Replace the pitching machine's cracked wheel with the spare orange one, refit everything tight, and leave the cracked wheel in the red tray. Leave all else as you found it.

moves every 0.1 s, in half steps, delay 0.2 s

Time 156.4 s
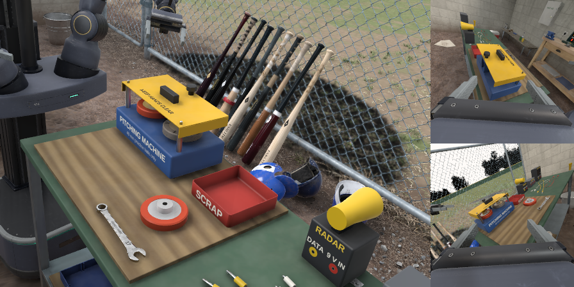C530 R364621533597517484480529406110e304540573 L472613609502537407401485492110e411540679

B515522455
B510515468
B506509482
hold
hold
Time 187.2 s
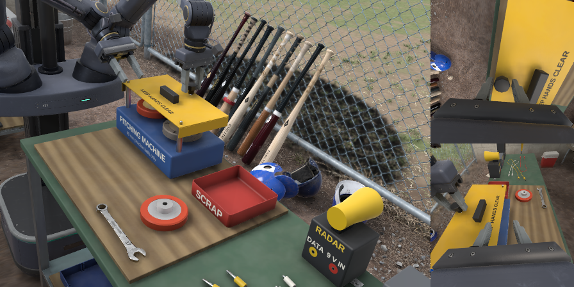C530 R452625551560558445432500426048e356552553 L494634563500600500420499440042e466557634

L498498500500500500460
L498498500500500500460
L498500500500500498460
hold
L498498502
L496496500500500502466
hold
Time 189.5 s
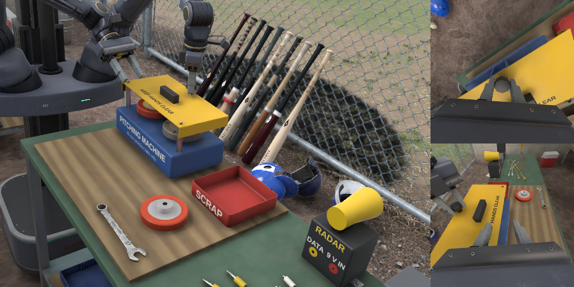C530 R452625551560558445432500426048e356552553 L495634563500600500516500401032e462554631

L496496500500394500500
L496496500500390500500
L496496502500390500500e479492484
L496496502500392500500
L496496502500392500500
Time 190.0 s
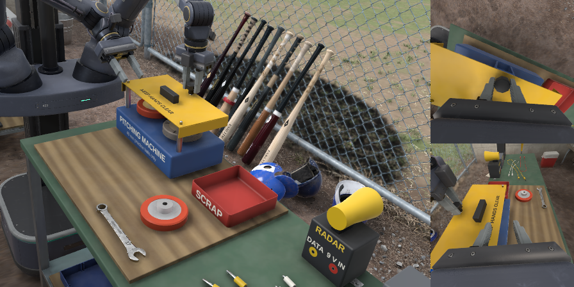C530 R452625551560558445432500426048e356552553 L495634563500600500595500469032e457552628

L496496502500390500500
L496496502502390500500
L494496502502390500500
L494496502500392500500
L494496502500392500500
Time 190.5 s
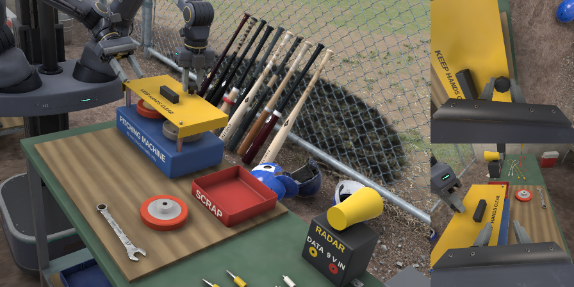C530 R452625551560558445432500426048e356552553 L495634563500600500583500555032e453551625

L494496502500392500500
L494496500500394500500
L494496500500390500500
L494496500500390500500
L494496500500392502500
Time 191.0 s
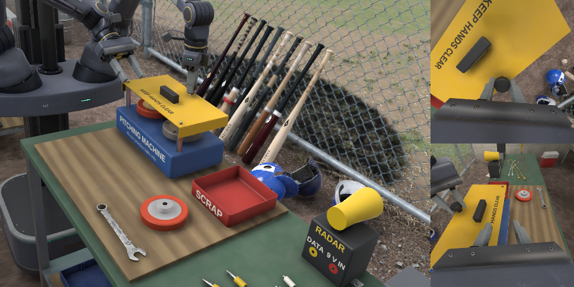C530 R452625551560558445432500426048e356552553 L495634563500600500500500600032e448550622

L494496500500392502500
L494496500500392500500
L494494500500392500500
L494494500500392500500
L494494500500392500500
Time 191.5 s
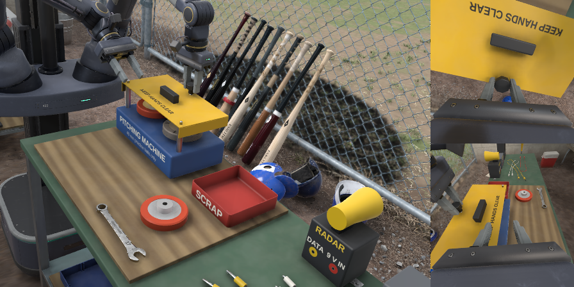C530 R452625551560558445432500426048e356552553 L495634563500600500411500546032e443549617

L494492500500392500500
L494492500500394500500
L496490500500392500500
L496490500500400500500e471508464
L496490500500434500500e476508472
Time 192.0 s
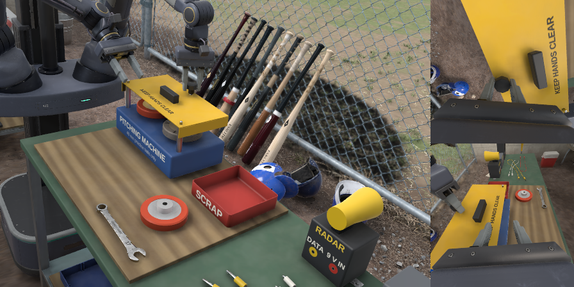C530 R452625551560558445432500426048e356552553 L495634563500600500408500460032e437550611

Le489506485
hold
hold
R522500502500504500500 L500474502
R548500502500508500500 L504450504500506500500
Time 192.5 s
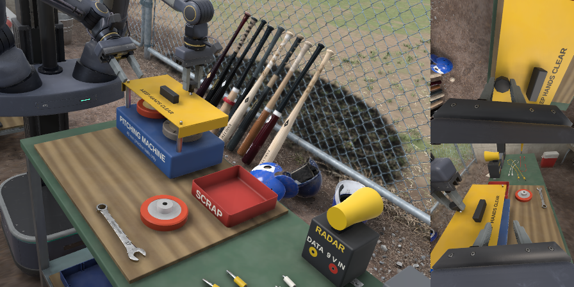C530 R452625551560558444432500427048e356552553 L495632563500600500424500435032e434551608

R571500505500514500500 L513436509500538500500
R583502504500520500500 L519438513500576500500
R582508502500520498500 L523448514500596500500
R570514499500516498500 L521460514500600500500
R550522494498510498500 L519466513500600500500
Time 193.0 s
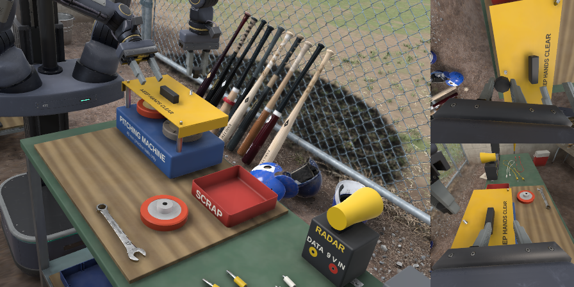C530 R472626552551558437422500437048e375560557 L499618565500600500401500484032e438549614

R536528493 L521464514500602500500
R521530492 L525466516500598500500
R511528491 L529464518500592500500
R504518494 L527468516500574500500
R500506498500500500460 L519474513500552500500
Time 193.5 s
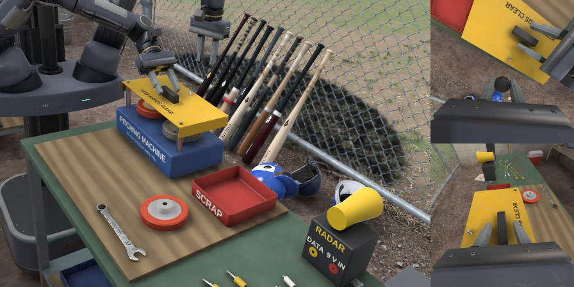C530 R480633550549557434420500440048e385567559 L506610569500600500420500561032e446549620

R498500500500500500460 L509484507500528500500
R498498502500500500460
hold
R496498500500500500464
hold
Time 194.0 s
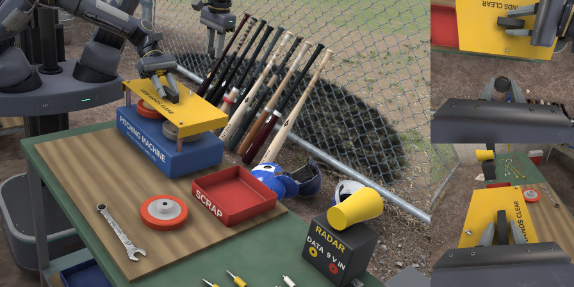C530 R480634549549557434420500440021e386568559 L509606570499600500437500578032e448550621

hold
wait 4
R496474500
R496448500 L494500502500504498500
R494424496 L479510510500522498500
R481424493 L461524519500546500500
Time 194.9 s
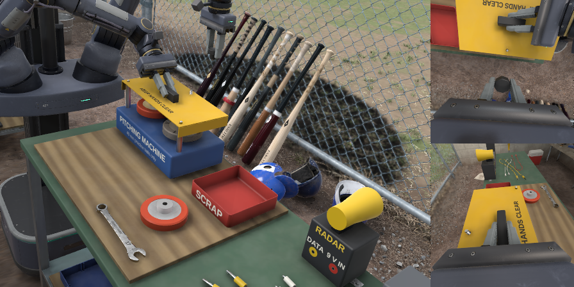C530 R480628549549558435420499440020e384566559 L508607571500600500439500579032e448550621

R458448477 L448534524500572500500
R437478461500500498500 L444538528500590500500
R422506446 L444538526500600500500
R413518442 L448536526500604500500
R409524443e429484465 L452534524500604500500
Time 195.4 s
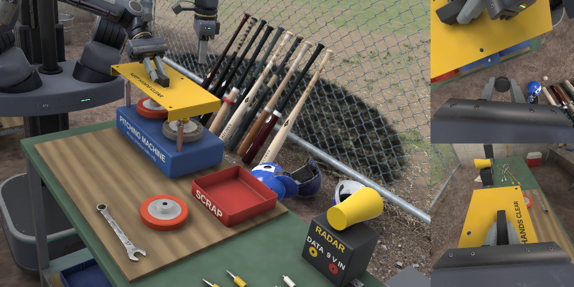C530 R466622540550558435421500439020e371558554 L495617577500600500509500600032e444544634

R407524441 L454532524500606500500
R409526443 L452532524500604500500
R414530444 L452532524500602500500
R422544452 L452536526500602500500
R433562457 L452538524500602500500
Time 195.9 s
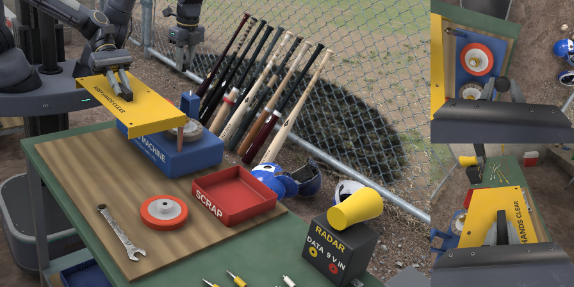C530 R446629526551557435421501439020e351554547 L484625582500600500582500558032e443542645

R456572471 L452546524500596500500
R471578484 L454554524502582500500
R486582495 L463560519500550500500
R494586498 L473566514500520500500
R500582502 L487570509
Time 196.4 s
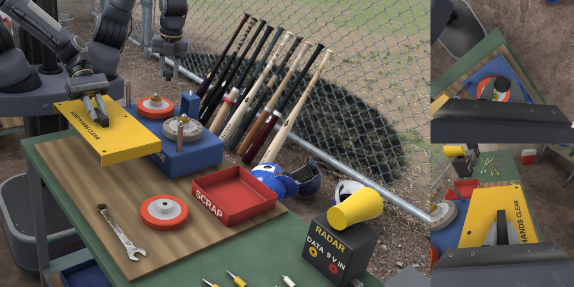C530 R435649519549557435420500440020e352561539 L473639588500600500599500486032e443542650

R498580502 L494572504
R496562502 L498558502
R496544502 L498542500
R498520504 L498522502
R498508502500500500528 L498508502500500500514
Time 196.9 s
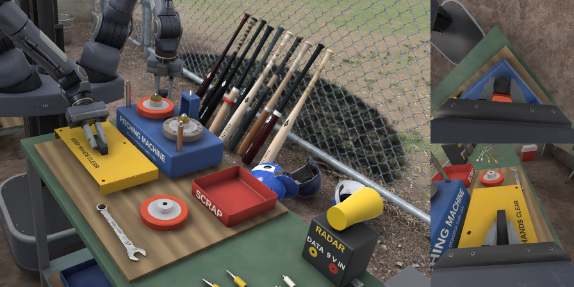C530 R435668519549557435420500440020e362574532 L471655589500600500599500485032e447544642

R498500500498500498500
hold
hold
hold
hold
